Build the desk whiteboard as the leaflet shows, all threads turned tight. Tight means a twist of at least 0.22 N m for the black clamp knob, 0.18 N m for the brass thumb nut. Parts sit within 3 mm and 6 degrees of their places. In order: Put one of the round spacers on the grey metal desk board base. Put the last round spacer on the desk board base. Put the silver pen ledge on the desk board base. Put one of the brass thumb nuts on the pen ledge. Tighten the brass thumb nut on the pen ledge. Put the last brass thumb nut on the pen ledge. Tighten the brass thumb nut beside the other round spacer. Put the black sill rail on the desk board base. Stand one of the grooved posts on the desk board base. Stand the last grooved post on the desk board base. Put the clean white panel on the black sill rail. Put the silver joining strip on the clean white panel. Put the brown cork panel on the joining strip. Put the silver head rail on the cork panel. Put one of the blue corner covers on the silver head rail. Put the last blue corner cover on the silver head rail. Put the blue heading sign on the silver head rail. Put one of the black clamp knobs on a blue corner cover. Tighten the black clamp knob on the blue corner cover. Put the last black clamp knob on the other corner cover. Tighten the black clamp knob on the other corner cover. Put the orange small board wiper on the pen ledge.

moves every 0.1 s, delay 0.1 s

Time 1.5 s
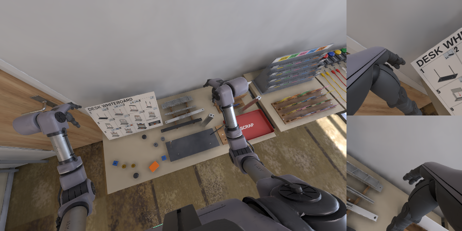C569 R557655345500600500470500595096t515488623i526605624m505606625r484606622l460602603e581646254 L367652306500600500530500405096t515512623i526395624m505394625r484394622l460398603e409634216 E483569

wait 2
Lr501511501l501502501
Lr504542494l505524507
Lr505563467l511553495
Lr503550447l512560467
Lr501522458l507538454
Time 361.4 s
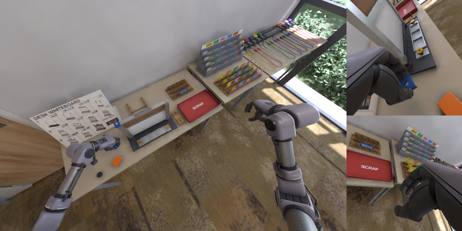C563 R601636318500600500499500600033t515523624i523570625m505571625r489540566l473537559e611632226 L404693291500600500435500424024t514474624i522435625m505435625r488458556l472461551e389634194 E500563

L486460517500483500500
L489459518500482500500
L492460519500483500500
L495459520500483500500
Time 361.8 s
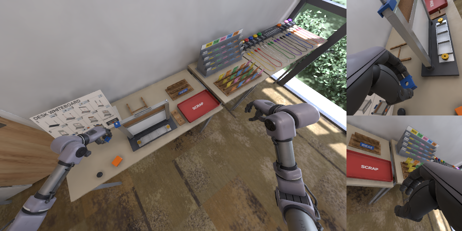C563 R601636318500600500499500600033t515523624i523570625m505571625r489540566l473537559e611632226 L398675298500600500457499410024t514474624i522435625m505435625r488458556l472461551e379624196 E500563

L498460521501483500500
L501460522501483500500
L504459524500483500500
L507461524500484500500
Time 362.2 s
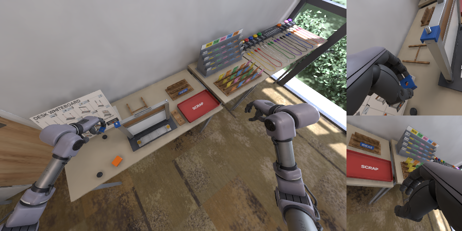C563 R600636318500600500499500600033t515523624i523570625m505571625r489540566l473537559e611632226 L398654309500600500485500401024t514474624i522435625m505435625r488458556l472461551e380626207 E500563

L508465523500485500500
L507474517500489500500
L505484511499493500500
L502493504
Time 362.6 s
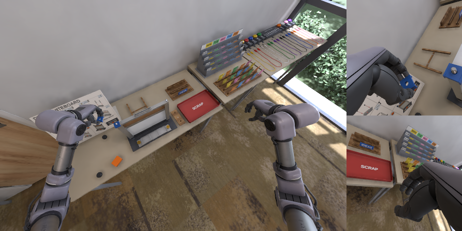C563 R601636318500600500499500600033t515523624i523570625m505571625r489540566l473537559e611632226 L400643317500600501501501400024t514474624i522435625m505435625r488458556l472461551e390634220 E500563

L501498501
hold
hold
hold
B503495500
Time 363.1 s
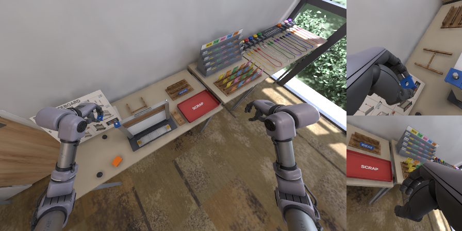C563 R601636318500600500499500600033t515523624i523570625m505571625r489540566l473537559e611632226 L401642317500600500503500400024t514474624i522435625m505435625r488458556l472461551e393635223 E500563

B508486500
B514475500
B519466501
B524458501
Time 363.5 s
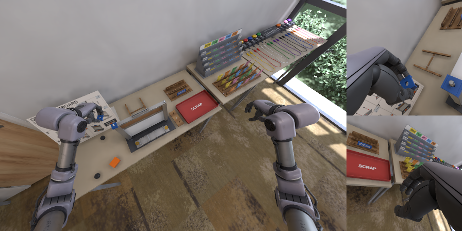C563 R600636318500600500500500600033t515523624i523570625m505571625r489540566l473537559e611632226 L400642317500600500503500400024t514474624i522435625m505435625r488458556l472461551e394635223 E500563

B527453501
B530447500
B531445500
Lt505471489m500513495r500499500l500499500 B532444501
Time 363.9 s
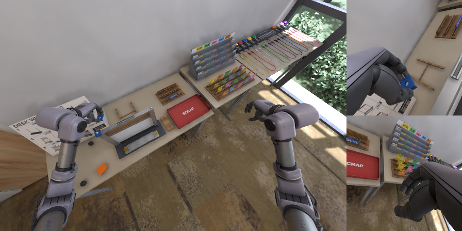C563 R601636318500600500499500600033t515523624i523570625m505571625r489540566l473537559e611632226 L401642317500600500503500400024t514474624i522435625m505435625r488458556l472461551e393635223 E500563

B531446501
B529450501
B527453501
B523460501
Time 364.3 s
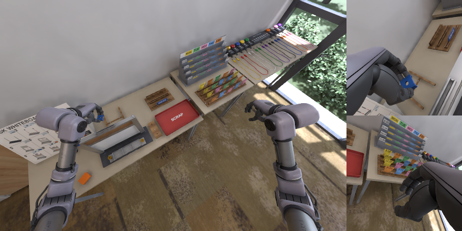C563 R601636318500600500499500600033t515523624i523570625m505571625r489540566l473537559e611632226 L401642317500600500503500400024t516474624i522435625m505435625r488457556l472460551e394635223 E500563

B518468500
B513477500
B507487500
hold
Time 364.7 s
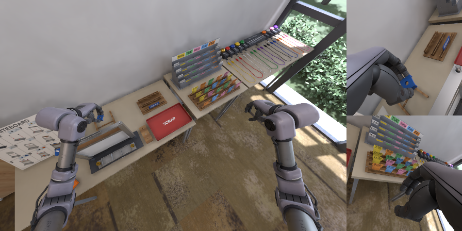C563 R601636318500600500499500600033t515523624i523570625m505571625r489540566l473537559e611632226 L401642317500600500503500400024t516473624i522435625m505435625r488457556l472460551e393635223 E500563

hold
hold
hold
hold
